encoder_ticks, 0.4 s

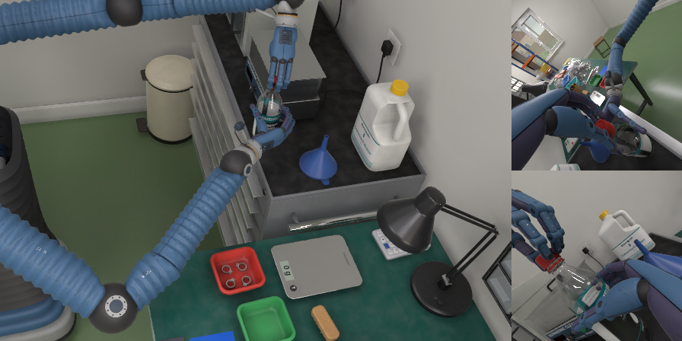R joints 66 40 -56 93 -131 13 -74, 923 -74 958, 23 97 0, 97 -23 0, 69, tips 15 -2 146, 23 82 142, 5 82 143, -10 84 137. L joints 104 2 -63 37 106 -97 -65, 923 -75 1074, 0 0 -100, 28 96 0, 41, tips 14 -13 145, 24 -69 143, 5 -69 142, -10 -63 138. Torso joints 235. Camera 411 -1234 2100, 27 61 -74, 95 -28 12
2803,2498,1411,3108,560,2192,1204,69,15,-2,146,23,82,142,5,82,143,-10,84,137,3231,2072,1337,2470,3255,943,1311,41,14,-13,145,24,-69,143,5,-69,142,-10,-63,138,235

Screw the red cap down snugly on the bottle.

2802,2499,1410,3108,561,2191,1204,54,15,24,148,22,61,138,5,73,141,-10,79,137,3215,2177,1280,2702,3150,1157,1748,54,15,-7,144,23,-76,143,6,-76,142,-10,-75,138,236
